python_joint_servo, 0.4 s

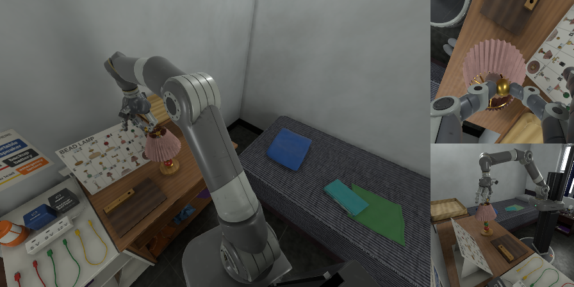R joints -6 35 16 68 -37 93 -56, 681 172 1142, 0 0 -100, 66 75 0, 15, tips 0 -20 176, 30 96 176, 0 19 178, -30 94 176. Torso joints 780. Base. Camera 13 122 1649, 62 -29 -73, -43 -90 0
arm.servo_j([-0.101, 0.612, 0.279, 1.183, -0.647, 1.631, -0.973])
arm.gripper.move(0.015)
arm.move_thumb(0.000, -0.020, 0.176)
arm.move_index(0.030, 0.096, 0.176)
arm.move_middle(0.000, 0.019, 0.178)
arm.move_ring(-0.030, 0.094, 0.176)
torso.move(0.780)
base.move(0.000, 0.000, 0.000)

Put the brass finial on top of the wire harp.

arm.servo_j([-0.044, 0.651, 0.309, 1.092, -0.709, 1.714, -1.341])
arm.gripper.move(0.001)
arm.move_thumb(0.000, -0.001, 0.168)
arm.move_middle(0.000, -0.011, 0.164)
